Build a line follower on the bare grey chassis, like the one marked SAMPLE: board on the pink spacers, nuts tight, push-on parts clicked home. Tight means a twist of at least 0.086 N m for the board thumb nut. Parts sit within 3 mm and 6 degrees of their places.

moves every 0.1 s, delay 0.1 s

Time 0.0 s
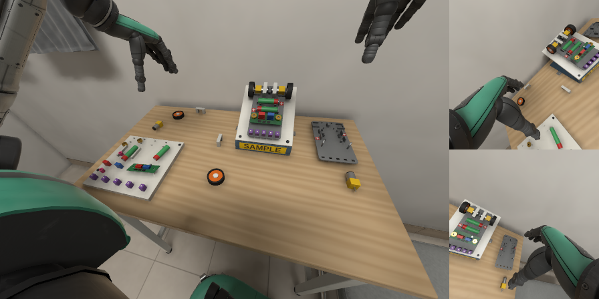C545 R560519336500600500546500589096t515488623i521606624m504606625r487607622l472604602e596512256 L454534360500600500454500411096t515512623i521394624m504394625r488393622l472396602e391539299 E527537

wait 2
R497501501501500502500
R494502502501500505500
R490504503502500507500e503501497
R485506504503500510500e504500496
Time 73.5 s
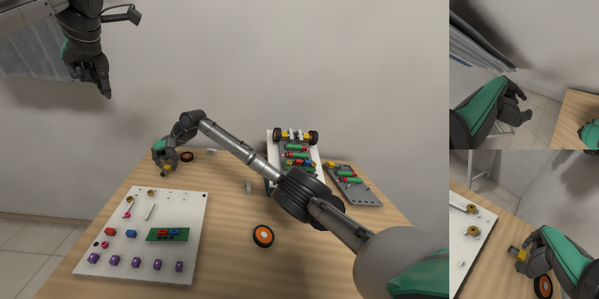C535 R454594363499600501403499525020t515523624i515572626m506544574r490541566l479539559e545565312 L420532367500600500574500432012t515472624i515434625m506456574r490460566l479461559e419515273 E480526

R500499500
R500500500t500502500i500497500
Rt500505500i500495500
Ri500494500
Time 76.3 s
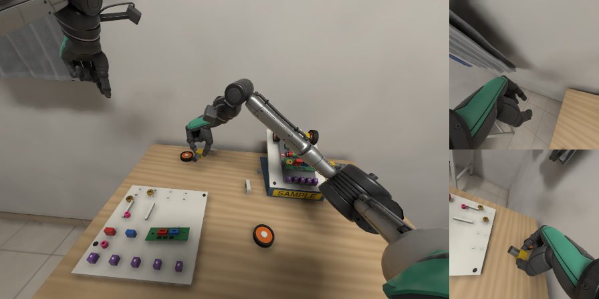C535 R487570355499600497411501547009t515529624i515561625m507545563r490542556l478542551e572561311 L420532367500600500574500432012t515472624i515434625m506456574r490460566l479461559e419515273 E480526

R554490488497510499500
R554489488497510499500
R554489488497511498500
R554489487497511498500
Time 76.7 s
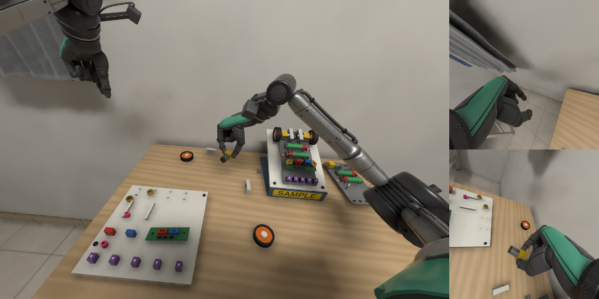C535 R510565350499600494419503559009t515529624i515561625m507545563r490542556l478542551e592558303 L420532367500600500574500432012t515472624i515434625m506456574r490460566l479461559e419515273 E480526

R554489488497510499500
R553490489497510499500
R551490489498510499500e544448453
R544491489498508499500e538426449
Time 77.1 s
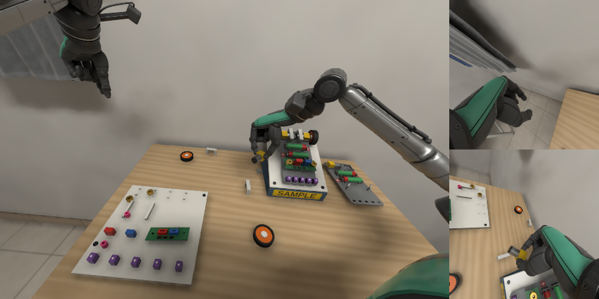C535 R532561345499600491430506571009t515529624i515561625m507545563r490542556l478542551e610548290 L420532367500600500574500432012t515472624i515434625m506456574r490460566l479461559e419515273 E480526

R538491490498507499500e523423449
R537492492498507499500e510436453
R542492494498509500500e504453454
R550493495498510500500
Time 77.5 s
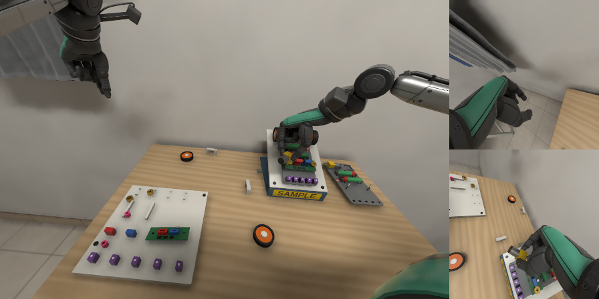C535 R549558341500599489438509578009t515529624i515561625m507545563r490542556l478542551e621519269 L420532367500600500574500432012t515472624i515434625m506456574r490460566l479461559e419515273 E480526

R555495497498511499500
R556497500498511499500
R555501505497512499500
R554504510497512499500
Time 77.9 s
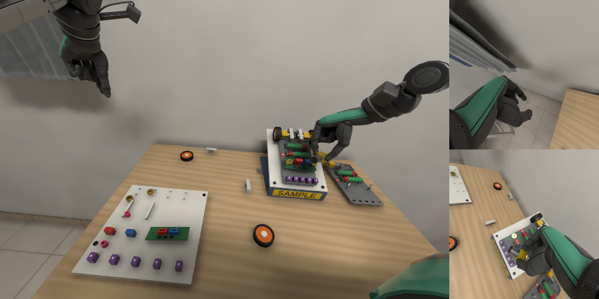C535 R571556340498599487451510587009t515529624i515561625m507545563r490542556l478542551e621508252 L420531367500600500574500432012t515472624i515434625m506456574r490460566l479461559e419515273 E480526

R553508516497512499500
R551510520498512500500
R548514524498512500500
R546516527498512500500
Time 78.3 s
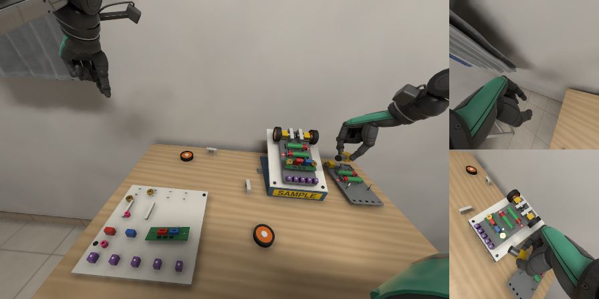C535 R591559346495599484465514593009t515529624i515561625m507545563r490542556l478542551e621508250 L420531367500600500574500432012t515472624i515434625m506456574r490460566l479461559e419515273 E480526

R543519530498511500500
R541520532498511500500
R540520534498511499500
R540520534499510499500
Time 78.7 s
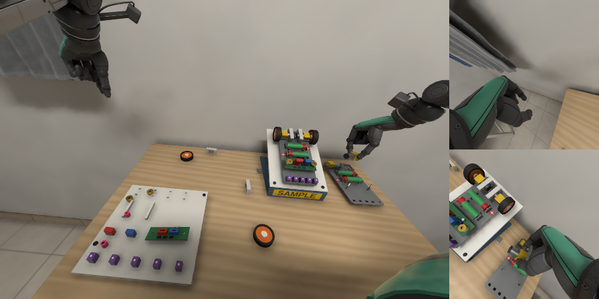C535 R612567359491598481483517597009t515529624i515561625m507545563r490542556l478542551e622514260 L420531367500600500574500432012t515472624i515434625m506456574r490460566l479461559e419515273 E480526

R538524532499510500500
R535528530499511500500
R525532522499508499500
R514532512
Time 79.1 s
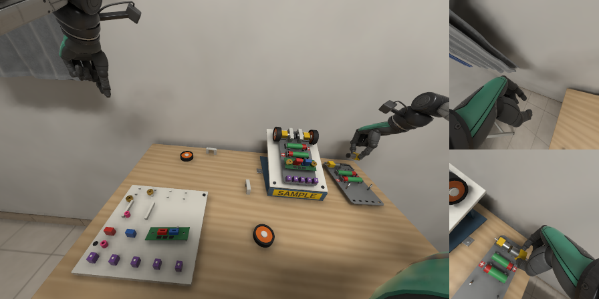C535 R627577372487597480497519598009t515529624i515561625m507545563r490542556l478542551e620528274 L420531367500600500574500432012t515472624i515434625m506456574r490460566l479461559e419515273 E480526

R506522505500501499500
hold
hold
hold
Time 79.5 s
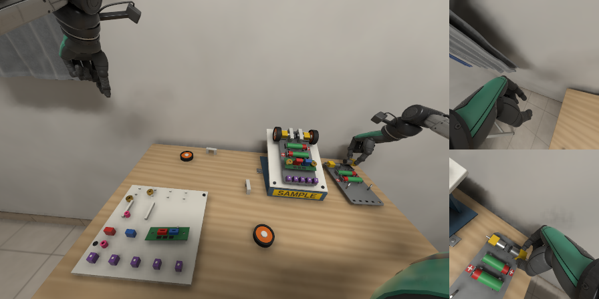C535 R630585374487597480499520598009t515529624i515561625m507545563r490542556l478542551e618535279 L420531367500600500574500432012t515472624i515434625m506456574r490460566l479461559e419515273 E480526

hold
hold
hold
R499499501
hold
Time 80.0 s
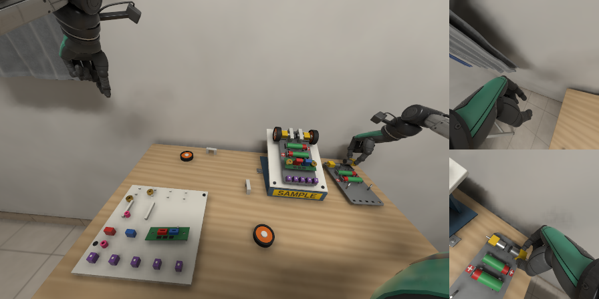C535 R630585374488597480499520598009t515529624i515561625m507545563r490542556l478542551e619534279 L420531367500600500574500432012t515472624i515434625m506456574r490460566l479461559e419515273 E480526

hold
hold
R500504500500502502500
R500508500500504503500
R500509500
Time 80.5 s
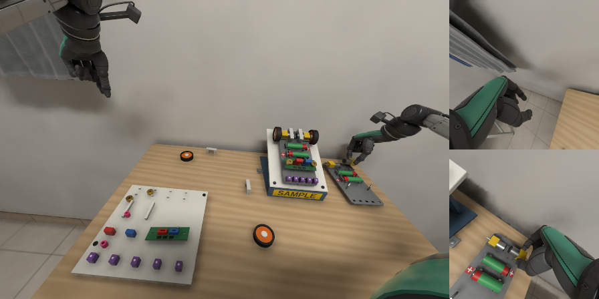C535 R629585375487597480499520598009t515529624i515561625m507545563r490542556l478542551e618535279 L420531367500600500574500432012t515472624i515434625m506456574r490460566l479461559e419515273 E480526

R500506500
R501503500
hold
R501500501
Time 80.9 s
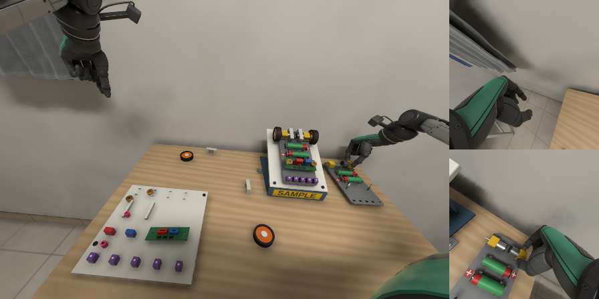C535 R629589375484597481502520598009t515529624i515561625m507545563r490542556l478542551e618535279 L420531367500600500574500432012t515472624i515434625m506456574r490460566l479461559e419515273 E480526

R502500502501500499500
R501500500506500496500
R499500498511500493500
R498501495512500492500i502485495r500501499e506459478
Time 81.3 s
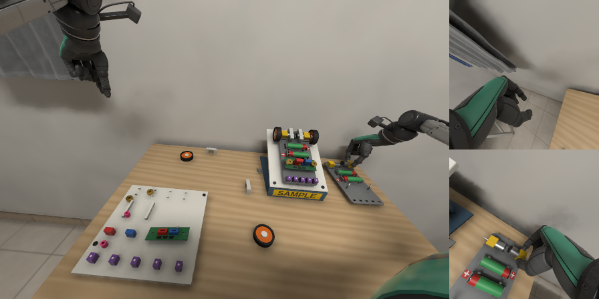C535 R630589375487598484502516599009t515529624i515561625m507545563r490542556l478542551e619534277 L420532367500600500574500432012t515472624i515434625m506456574r490460566l479461559e419515273 E480526

R498502495511500494500
R498502496508500496500
R499502498505500498500
hold
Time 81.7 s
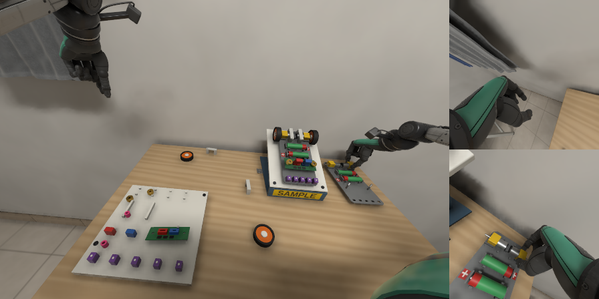C535 R630590375496600498503502600009t515530624i515561625m507545563r490543556l478542551e621521271 L420531367500600500574500432012t515472624i515434625m506456574r490460566l479461559e419515273 E480526

hold
hold
hold
hold
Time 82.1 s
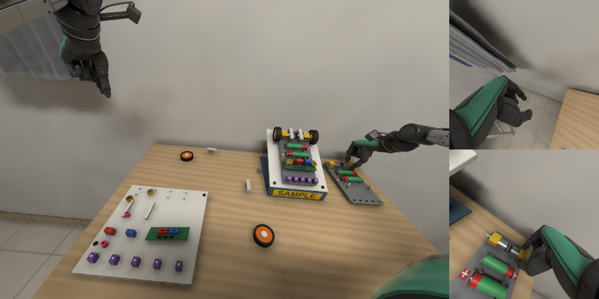C535 R630590374497600501503499600009t515530624i515561625m507545563r490543556l478542551e621520270 L420532367500600500574500432012t515472624i515434625m506456574r490460566l479461559e419515273 E480526

hold
hold
hold
hold
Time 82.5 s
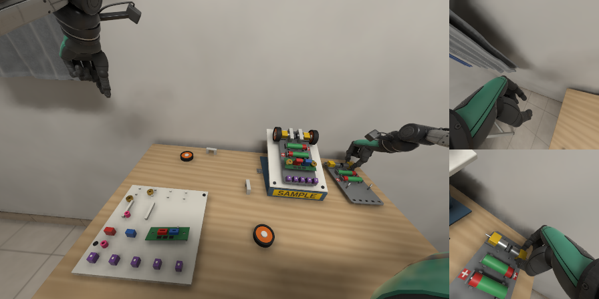C535 R630590374497600501503499600009t515530624i515561625m507545563r490543556l478542551e621520270 L420532367500600500574500432012t515472624i515434625m506456574r490460566l479461559e419515273 E480526

hold
hold
hold
hold
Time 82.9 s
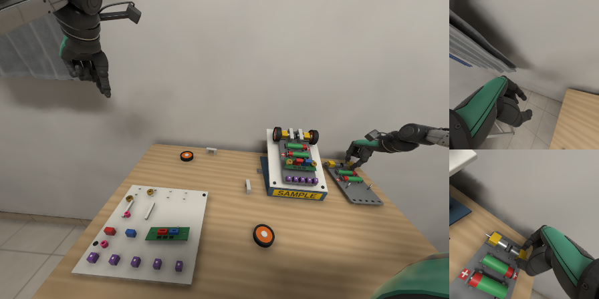C535 R630590374497600501503499600009t515530624i515561625m507545563r490543556l478542551e621520270 L420532367500600500574500432012t515472624i515434625m506456574r490460566l479461559e419515273 E480526

Rt501515495i503486495
Rt500507498i501494498
Rt500499500i500501500
hold
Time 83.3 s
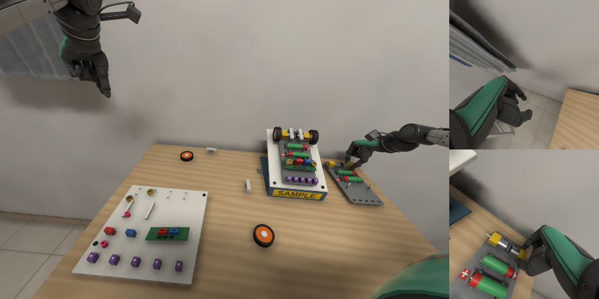C535 R630590374497600501503499600010t515529624i516562625m507545563r490543556l478542551e621520270 L420532367500600500574500432012t515472624i515434625m506456574r490460566l479461559e419515273 E480526

Rt500498500i499501500
Rt500498500i499502500
Rt500496500i500504500
Rt500495500i500507500m500499505r500498504l501498502
Rt500497500m500499504r500499504l500499503
Ri500503500m500499508r500498507l501498506
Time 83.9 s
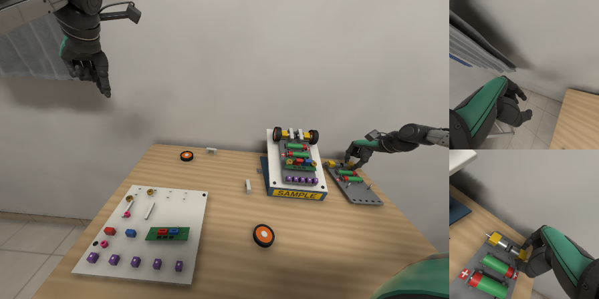C535 R630590374497600501503499600017t515524624i515567625m507545564r490542557l478541551e621520270 L420532367500600500574500432012t515472624i515434625m506456574r490460566l479461559e419515273 E480526

Rm500499507
R499490500m500500506r500500503l500500502
R498476501i500501500m500500502r500500502l500500502
R490463503500497499500m500500502r500500502
